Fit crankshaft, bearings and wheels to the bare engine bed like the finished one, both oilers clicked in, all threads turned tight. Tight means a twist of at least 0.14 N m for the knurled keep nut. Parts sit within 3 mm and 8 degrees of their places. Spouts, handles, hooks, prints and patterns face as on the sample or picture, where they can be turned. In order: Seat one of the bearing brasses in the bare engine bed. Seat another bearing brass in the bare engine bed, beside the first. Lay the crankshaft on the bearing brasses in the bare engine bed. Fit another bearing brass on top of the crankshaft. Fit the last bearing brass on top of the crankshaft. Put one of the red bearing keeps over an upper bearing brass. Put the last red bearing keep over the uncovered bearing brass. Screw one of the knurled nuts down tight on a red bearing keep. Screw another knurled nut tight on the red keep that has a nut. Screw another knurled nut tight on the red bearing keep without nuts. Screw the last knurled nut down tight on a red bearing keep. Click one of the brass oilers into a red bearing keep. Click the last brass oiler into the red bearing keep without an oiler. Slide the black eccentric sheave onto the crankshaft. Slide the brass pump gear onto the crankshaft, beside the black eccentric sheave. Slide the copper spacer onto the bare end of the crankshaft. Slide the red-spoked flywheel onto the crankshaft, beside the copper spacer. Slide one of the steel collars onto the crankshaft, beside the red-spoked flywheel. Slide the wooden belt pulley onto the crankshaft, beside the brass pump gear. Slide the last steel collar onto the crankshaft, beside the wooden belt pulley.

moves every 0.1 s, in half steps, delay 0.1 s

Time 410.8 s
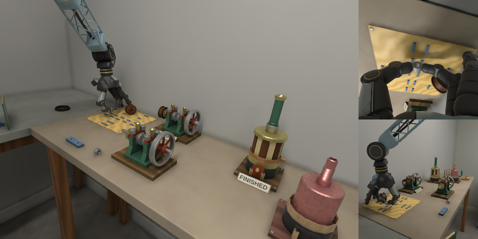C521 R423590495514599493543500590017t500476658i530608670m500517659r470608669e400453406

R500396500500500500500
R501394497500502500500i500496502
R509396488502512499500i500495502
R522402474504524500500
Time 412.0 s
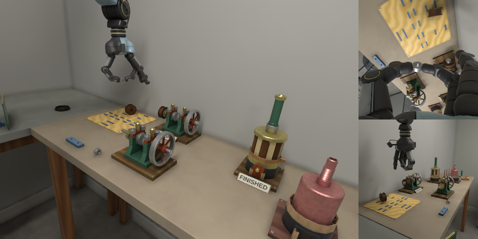C521 R446546467508600497591494540017t500477658i530594676m500517659r470599675e404417377

R570500415507568505500
R568504416506570506500
R568506416506572506500
R568508416506572506500
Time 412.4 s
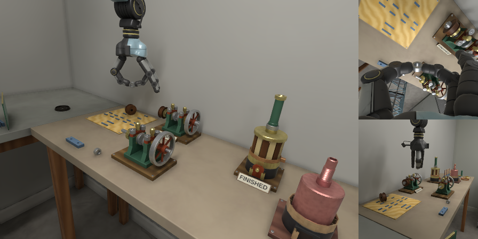C521 R459546451504600500600496497017t500477658i530594676m500517659r470599675e407411368

R567510414504572507500
R570510415501574506500
R568514416499572507500
R565516415500572509500
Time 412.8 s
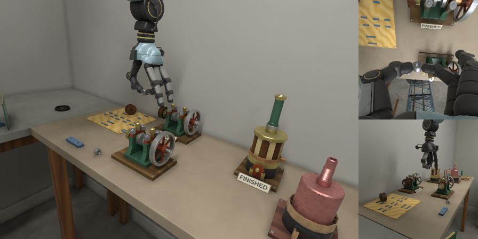C521 R475548430499600503579502439017t500477658i530594676m500517659r470599675e411408363

R565518415500572509500
R567518414499570507500
R565522415498566508500
R564524416499564510500
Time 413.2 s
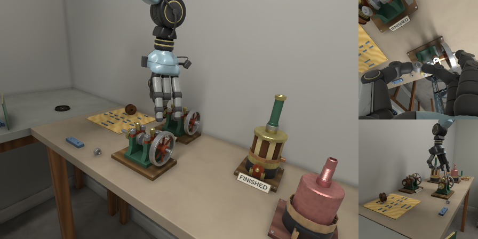C521 R489552412495600505535507407017t500477658i530594676m500517659r470599675e418408362

R564528416498564508500
R563530414498562508500
R559534416496556509500
R557540417496554509500
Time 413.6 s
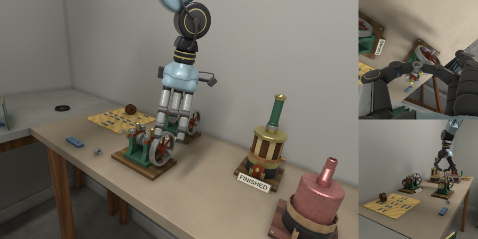C521 R503558393490599507487506401017t500477658i530594676m500517659r470599675e427412363

R547554423495550507500
R528564435497544506500
R496562472498534505500
R466554509497522504500
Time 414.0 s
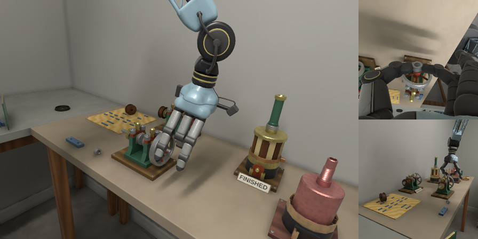C521 R512569377487599509451502413017t500477658i530594676m500517659r470599675e440419366

R457538525498510501500
R467524523
R484510509
R493504504500500500500
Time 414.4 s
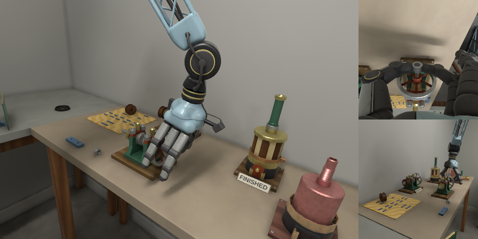C521 R505578380486599510442500418017t500477658i530594676m500517659r470599675e440422370

Rt500505497m500494498
hold
hold
R496500502500502500500
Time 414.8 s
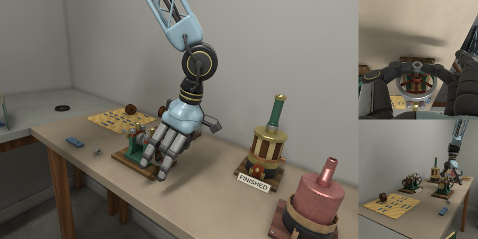C521 R505579380486599510442500418017t500477658i530594676m500517660r470599675e439422370

R493502504
R489500506
R489500506
R492500507
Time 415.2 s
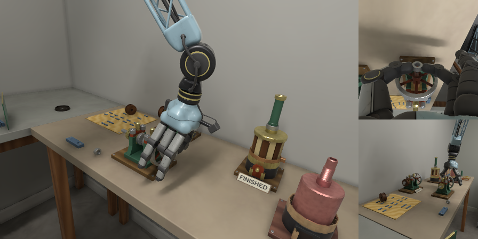C521 R503579381486599510441500419017t500477658i530594676m500517660r470599675e438422370

R492500507
R490500507
R489498506
R490498507
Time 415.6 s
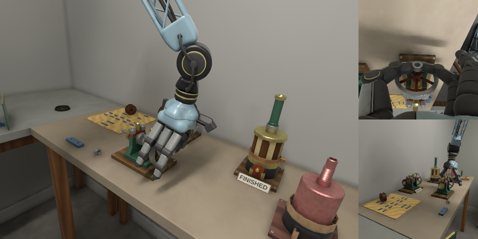C521 R502579382486599510441500419017t500477658i530594676m500517660r470599675e437422371

R490500507
R492500507
R500500500
hold
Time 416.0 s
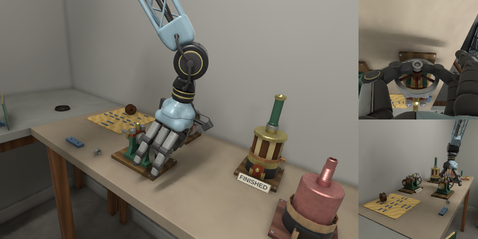C521 R500579384486599510441500419017t500477657i530594676m500517660r470599675e436421371

R504498498
hold
hold
hold
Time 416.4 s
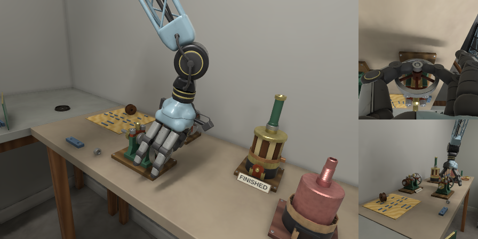C521 R500579384486599510442500419017t500477657i530594676m500517660r470599675e436421371

Rt500504499m500494498
Rt500501499m500498499
Rt500499500m500501500
hold
Rt500499500
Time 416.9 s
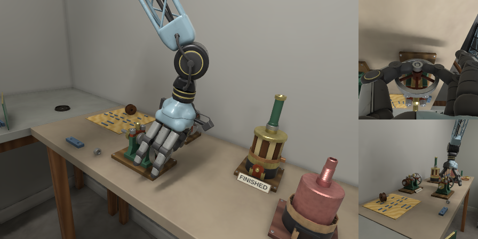C521 R500579384486599510442500419018t500476658i530594676m500518661r470599675e436421371

Rt500499500m500501500
Rt500497500m500503500
hold
Rt500498500i500509496m500503499r500507496
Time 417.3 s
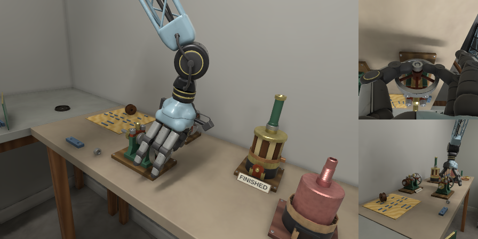C521 R500579384486599510441500419020t500475658i530594676m500519661r470599675e436421371

Rt500501500i500519490r500514491
R502500499i500520489r500519487
R506502494i500517488r500517488
R513504491t500502500i500514489m500498500r500513489
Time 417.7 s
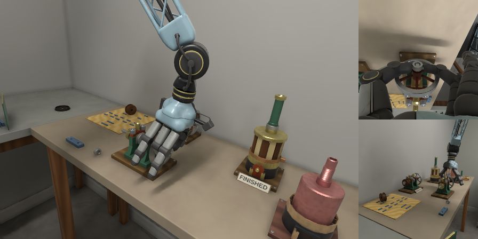C521 R500579383486599510441500419025t500474658i530611668m500523660r470611667e436421371

R517506489t500505500m500495500
R517506489
R511504492t500504500m500496500
R503500496t500499500m500498499
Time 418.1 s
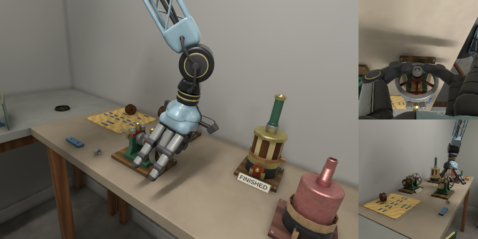C521 R503580381486599510442500419018t500478658i530624658m500519660r470620661e439423371

R491500505t500501499i500497503m500496498r500503498
R485500510t500501500i500500499m500500501r500505495
R485500510t500501500i500500499m500499500r500505496
R489500506t500502499i500497502m500496499r500499500
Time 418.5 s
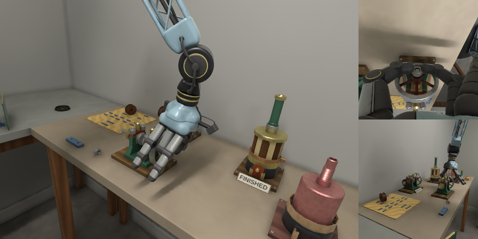C521 R502580382486599510441500419013t500479657i530623659m500516659r470621660e438423371

R493500504i500493505m500495498r500492506
Rt500503499i500493506r500492506
Ri500492506r500492506
Ri500493505r500492505
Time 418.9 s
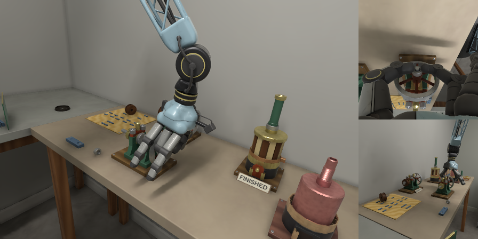C521 R501580383486599510441500419012t500479657i530617662m500515659r470617663e438422371

R498498501t500502499i500493505m500498499r500493505
R505484497t500501500
R511464492i500498501m500499500r500499501
R511432492t500501499i500501499r500501499
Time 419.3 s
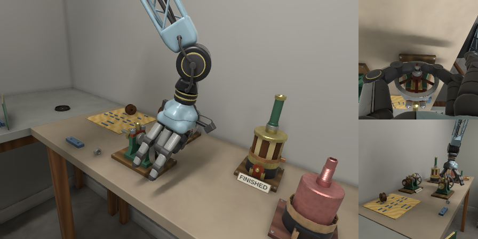C521 R501580383486599510441500419013t500479658i530610667m500515659r470610668e437422370

R503410501502494499500t500498500i500508495m500504501r500507495
R486412525504468495500t500494500i500510493m500508501r500511492
R474426553508436493500t500491501i500510493m500511501r500511492
R466450573509416491500t500489501i500508494m500512500r500508494
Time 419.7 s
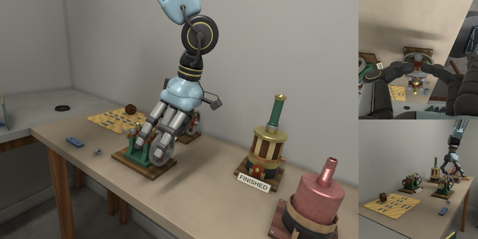C521 R502563384487599510450502414016t500478658i530616664m500518660r470615665e430413363

R462472582509410488500t500489500m500512500r500506496
R461486580511408487500t500488504i500503498m500512503
R464490576512406489500t500489508m500511508
R465494571510408490500r500501499
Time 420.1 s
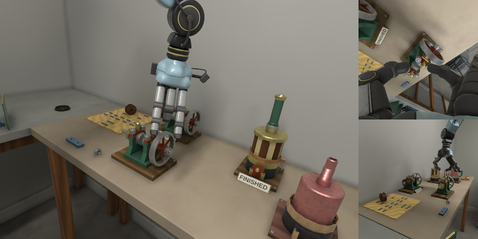C521 R494555400489599509514511402042t500466659i530624658m500532661r470624657e424408358

R465498569508408489500i500501498
R466500568509408488500
R467500565509408488500i500503497
R471500564508408489500i500503497
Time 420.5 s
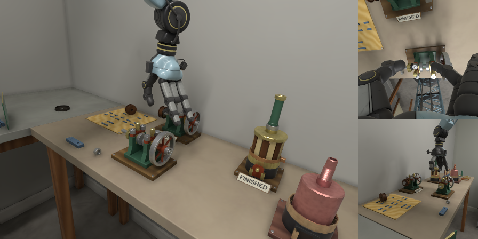C521 R487554415491599508575512435058t500458667i530621660m500540668r470623658e424408358

R471502564506408490500t500500499i500503497
R470504562506408490500i500503497
R470504559506408490500i500503497
R470504559506408490500i500503497
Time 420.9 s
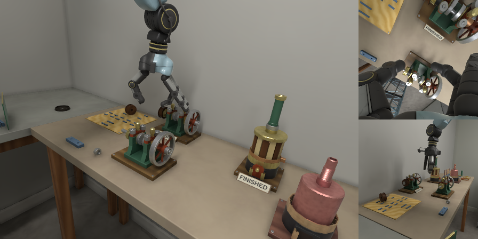C521 R480555429494600507600506500058t500458666i530619662m500540668r470623658e426410360

R470506559506408490500
R473506560504408491500i500503497
R472506558503408489500i500503497
R472506558503408489500i500503497
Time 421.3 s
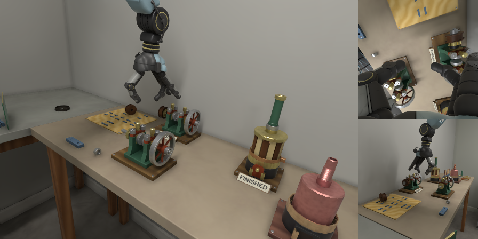C521 R474556442496600507576499565058t500458666i530618663m500540668r470623658e429412363

R470508559503406489500
R470510559501406490500i500505496
R472508558501408490500i500506495
R472510558500408491500
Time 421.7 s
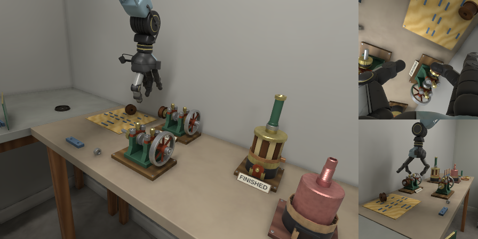C521 R468558455499600507515494599058t500458666i530616665m500540668r470623658e432417367

R471510561500408491500i500505496
R471514564500408491500i500505496
R470514562500408491500i500505496
R469514564500406491500i500504496
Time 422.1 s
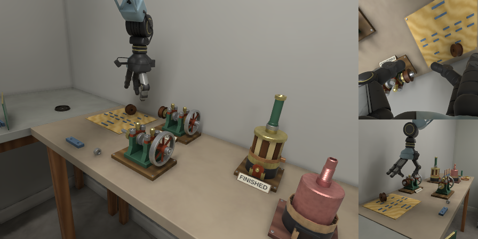C521 R462560468501600506448495585058t500458666i530620661m500540668r470623658e437424373

R467516565498406492500
R466520568497408490500i500503497
R467524570497408490500i500503497
R465528574497408490500
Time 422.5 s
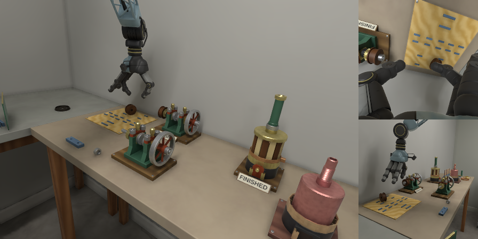C521 R455564482503600505405501531058t500458666i530621660m500540668r470623658e441434381

R465534574498408492500
R466540568496416493500
R471542561496428493500i500503497
R480542543497446495500
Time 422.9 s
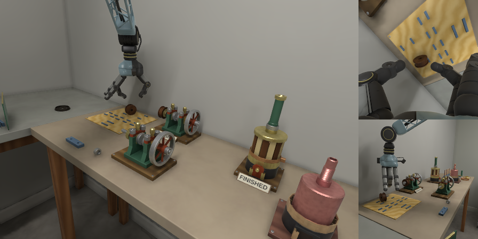C521 R448571498505600505407507464058t500458666i530620661m500540668r470623658e443449391

R487536523500464496500
R497520506501482497500i500503497
hold
Ri500503497
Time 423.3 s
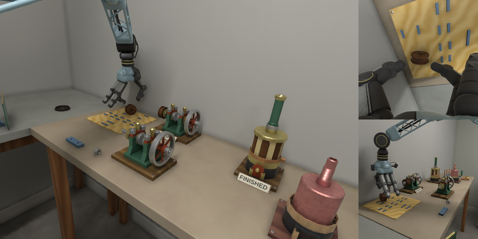C521 R445578504507600505422508438058t500458666i530619662m500540668r470623658e443457397

Ri500507494
R500500500503500501500i500507494
R498504501511500508500i500508493
R497508499517500516500i500503497
